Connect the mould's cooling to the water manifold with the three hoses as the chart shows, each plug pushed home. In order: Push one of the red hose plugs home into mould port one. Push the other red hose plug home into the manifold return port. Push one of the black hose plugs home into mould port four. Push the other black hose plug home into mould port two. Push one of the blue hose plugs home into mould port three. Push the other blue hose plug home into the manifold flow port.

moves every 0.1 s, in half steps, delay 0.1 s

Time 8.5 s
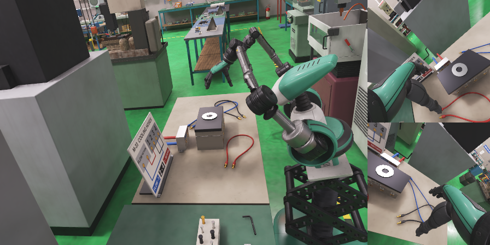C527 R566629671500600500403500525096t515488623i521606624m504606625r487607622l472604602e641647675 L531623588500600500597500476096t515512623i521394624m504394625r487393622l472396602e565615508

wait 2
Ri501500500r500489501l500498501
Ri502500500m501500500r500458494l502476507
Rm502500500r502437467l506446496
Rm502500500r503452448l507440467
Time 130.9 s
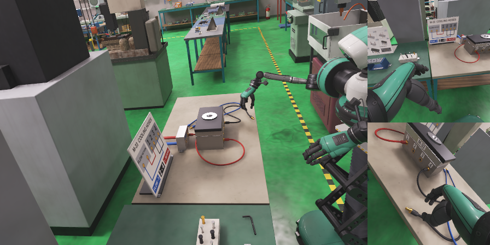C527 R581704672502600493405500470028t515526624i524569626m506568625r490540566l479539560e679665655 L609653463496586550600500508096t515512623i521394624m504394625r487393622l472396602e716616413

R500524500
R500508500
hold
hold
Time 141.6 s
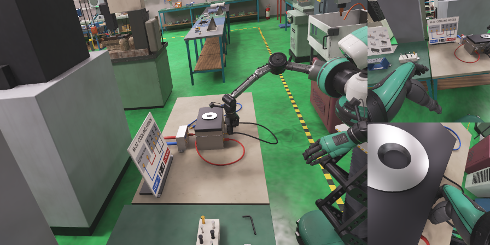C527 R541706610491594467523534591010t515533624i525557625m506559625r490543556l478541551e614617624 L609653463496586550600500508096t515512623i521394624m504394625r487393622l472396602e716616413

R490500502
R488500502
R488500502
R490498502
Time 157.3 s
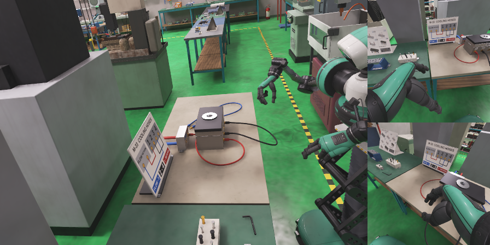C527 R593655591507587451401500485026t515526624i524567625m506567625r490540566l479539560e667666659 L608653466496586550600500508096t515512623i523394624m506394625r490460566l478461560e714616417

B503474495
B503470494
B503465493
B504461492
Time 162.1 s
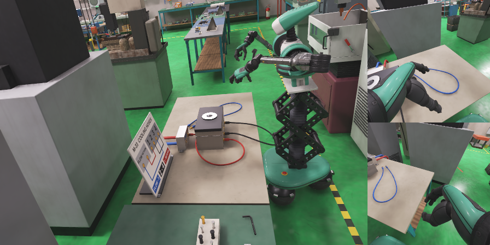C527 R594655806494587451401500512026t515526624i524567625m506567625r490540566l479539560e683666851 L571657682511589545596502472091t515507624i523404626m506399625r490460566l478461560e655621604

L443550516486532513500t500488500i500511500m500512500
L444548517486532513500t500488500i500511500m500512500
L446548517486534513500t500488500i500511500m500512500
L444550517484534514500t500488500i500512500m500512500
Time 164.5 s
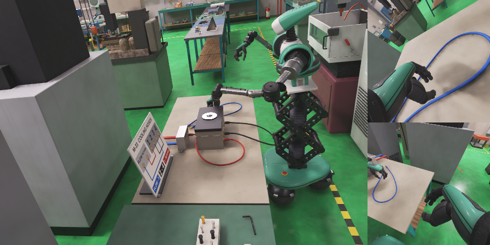C527 R594655806494587451401500512026t515526624i524567625m506567625r490540566l479539560e683666851 L529707690500600500533500406028t515475624i524432625m507432625r490460566l479461560e609659628

L512500468501500497500
L507498481
hold
L501500502
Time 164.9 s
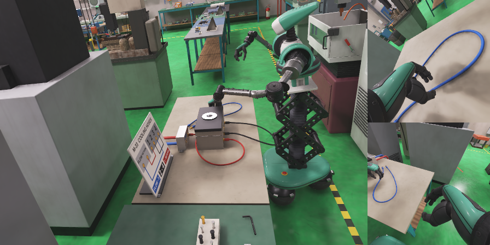C527 R594655806494587451401500512026t515526624i524567625m506567625r490540566l479539560e683666851 L531707685500600500533500406028t515475624i524432625m507432625r490460566l479461560e611658626

hold
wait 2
L500500500
L500506500
L500510500
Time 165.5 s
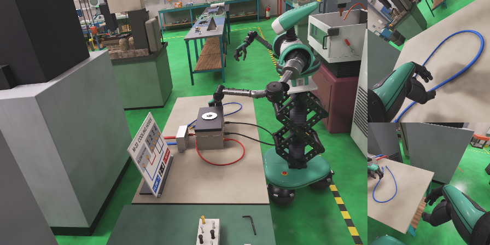C527 R594655806494587451401500512026t515526624i524567625m506567625r490540566l479539560e683666851 L531707685501600500533500406028t515475624i524432625m507432625r490460566l479461560e611658626

L500510500499500503500
L500510500
L500510500
L500510500
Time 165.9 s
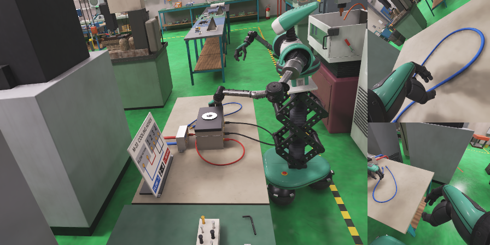C527 R594655806494587451401500512026t515526624i524567625m506567625r490540566l479539560e683666851 L531709685500600500533500406028t515475624i524432625m507432625r490460566l479461560e611659626

L500510500
L500510500
L500508500
L500508500
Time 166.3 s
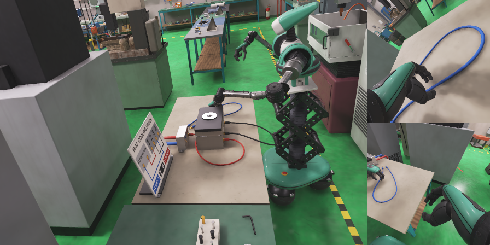C527 R594655806494587451401500512026t515526624i524567625m506567625r490540566l479539560e683666851 L531712685499600500533500406028t515475624i524432625m507432625r490460566l479461560e611660626

L500510500
L500510500
L500510500
L502510499
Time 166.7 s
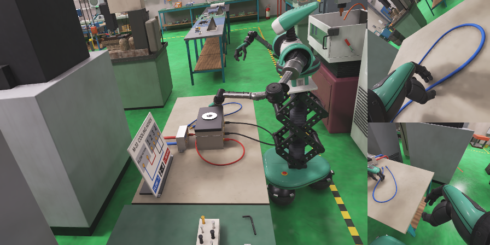C527 R594655806494587451401500512026t515526624i524567625m506567625r490540566l479539560e683666851 L531714685500600500533500406028t515475624i524432625m507432625r490460566l479461560e611660627

L500500500
hold
hold
hold
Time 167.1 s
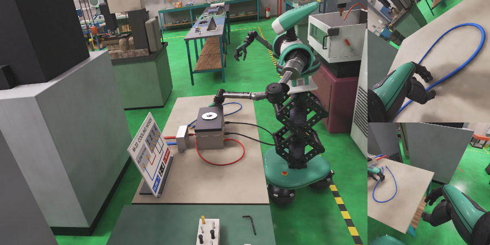C527 R594655806494587451401500512026t515526624i524567625m506567625r490540566l479539560e683666851 L531714685500600500533500406028t515475624i524432625m507432625r490460566l479461560e611660627

hold
hold
L502498499
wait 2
L500498500
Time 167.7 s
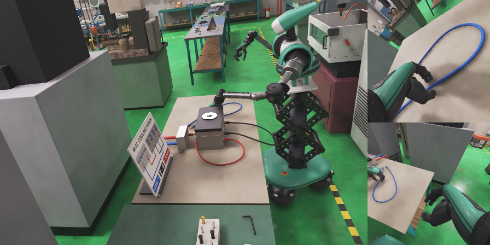C527 R594655806494587451401500512026t515526624i524567625m506567625r490540566l479539560e683666851 L531713685499600500533500406028t515475624i524432625m507432625r490460566l479461560e611660627

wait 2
Lt500495500i500505500m500505500
hold
Lt500495500i500505500m500505500
Lt500496500i500505500m500505500
Lt500496500i500505500m500505500
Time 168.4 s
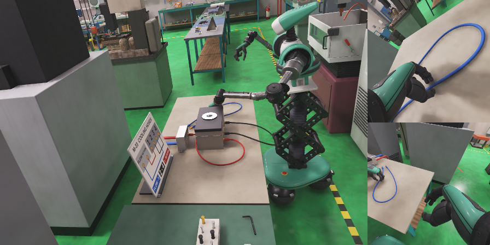C527 R594655806494587451401500512026t515526624i524567625m506567625r490540566l479539560e683666851 L531713685499600500533500406017t515469624i524438626m507437625r490460566l479461560e611660627

Lt500496500i500506500m500506500
Lt500496500i500506500m500506500
Lt500496500i500506500m500506500
Lt500496500i500506500m500506500
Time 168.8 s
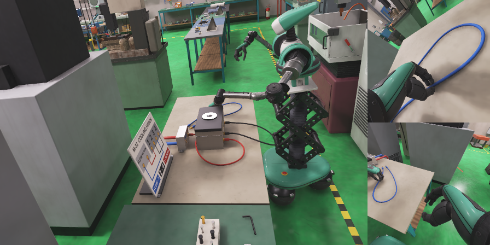C527 R594655806494587451401500512026t515526624i524567625m506567625r490540566l479539560e683666851 L531713685499600500533500406005t515464624i524445626m507445626r490460566l479461560e611660627

Lt500495500i500507499m499506500
Lt499493499i500507498m499507499
Lt499495499i499504499m499505499
Lt500489497i498505498m500506497r500500499l500500499
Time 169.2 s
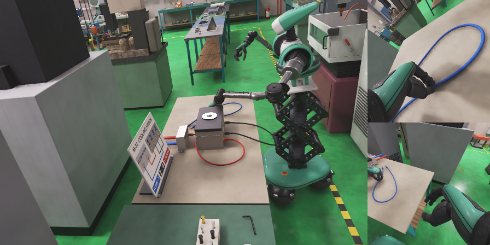C527 R594655806494587451401500512026t515526624i524567625m506567625r490540566l479539560e683666851 L531713685499600500533500406001t515465626i525450626m506448627r490460566l479461560e611660627

Lt501484495i497508497m499508495r500500497l500500497
Lt501480493i497509496m499510494
Lr500500497l501500497
L500498500r500500497
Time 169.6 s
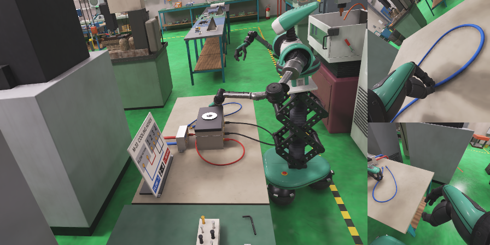C527 R594655806494587451401500512026t515526624i524567625m506567625r490540566l479539560e683666851 L531713685499600500533500406000t515464626i524452625m507450626r490460563l479461557e611660627

L500488500r500500497l501500498
L503476501r500500497l500500498
L509466505r500500497l500500498
L512470507l500500498
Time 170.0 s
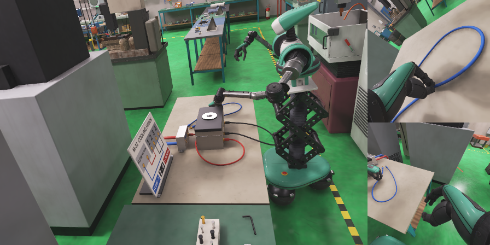C527 R594655806494587451401500512026t515526624i524567625m506567625r490540566l479539560e683666851 L532710685500600500533500406000t515465626i523453624m507451626r491460560l479461554e612659626

L507482506t502479493r499499498l500499498
hold
Ll500499499
Lr500499499l500499499
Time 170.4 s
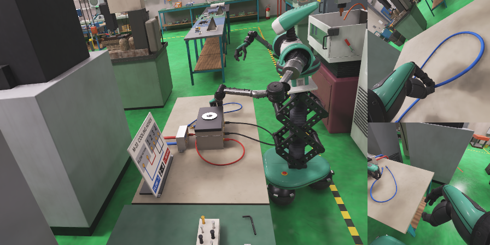C527 R594655806494587451401500512026t515526624i524567625m506567625r490540566l479539560e683666851 L533707686499600500533500406000t515465626i523453624m507451625r490459558l479460552e612658625

hold
L505496502r500499499l500499499
L525486515r500499499
L548476531501500497500m499508496r500498499
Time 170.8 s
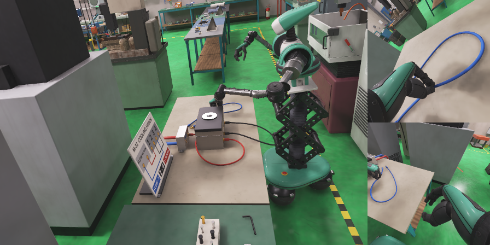C527 R594655806494587451401500512026t515526624i524567625m506567625r490540566l479539560e683666851 L534706687499600500533500406000t515465626i523454624m507451625r490458556l478459551e613658624

L566478542
L578490548
L583496549
L581498550
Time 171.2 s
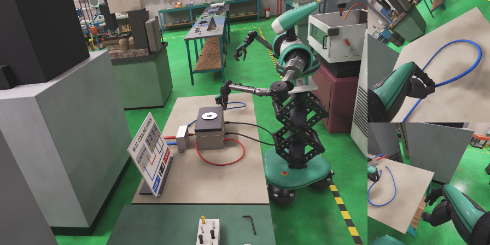C527 R594655806494587451401500512026t515526624i524567625m506567625r490540566l479539560e683666851 L548703696500600500533500406000t515465626i523454624m508452626r490457556l478458551e618656619

L579498551
L578502549
L568518541
L555538532502500499500
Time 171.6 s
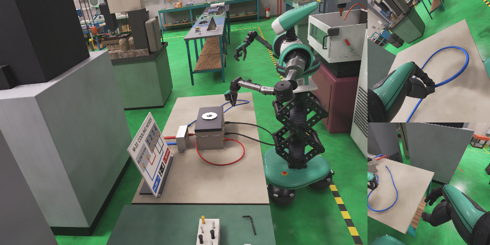C527 R594655806494587451401500512026t515526624i524567625m506567625r490540566l479539560e683666851 L565704706500600500533500406000t515465626i523454624m508452626r490457556l478458551e622655617

L537546522
L523540516
L511524508e498502501
hold
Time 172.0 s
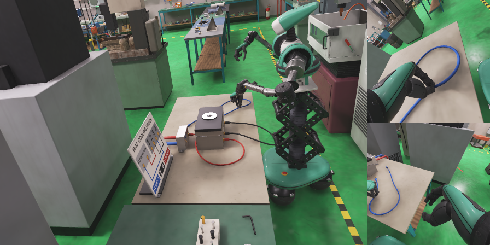C527 R594655806494587451401500512026t515526624i524567625m506567625r490540566l479539560e683666851 L572712710501600500533500406000t515465626i523455624m508452626r490457556l478458551e623658617

L499500498
hold
hold
hold
